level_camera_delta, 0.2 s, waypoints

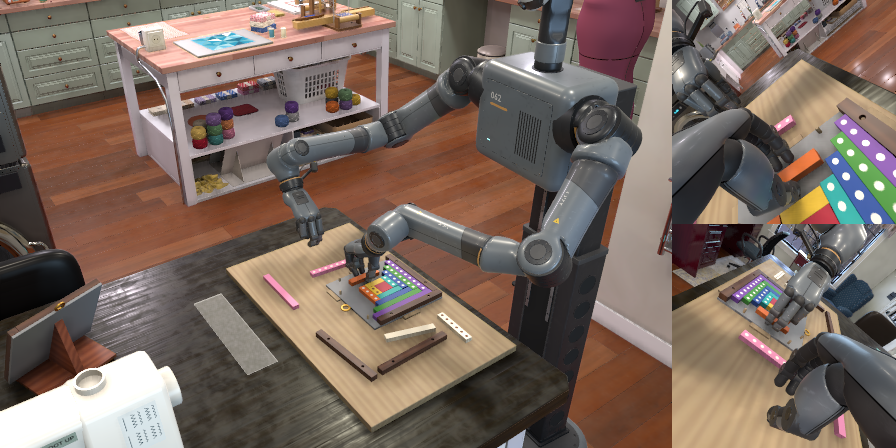R -90 923 1447, 1 100 -3, 48 -3 -88, 23, tips 16 27 124, 25 67 124, 6 67 124, -13 40 67. L 50 957 1322, -2 100 3, 55 4 -83, 22, tips 17 -28 123, 25 -67 125, 6 -66 125, -13 -42 58. Base. Camera 997, -1 52 85, 100 2 0

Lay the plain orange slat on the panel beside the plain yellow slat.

R500499499501501500499t500500500i500500500m500500500r500500500 L500496502483499488503t501502500i500499500m500500500r500501502 B500500500
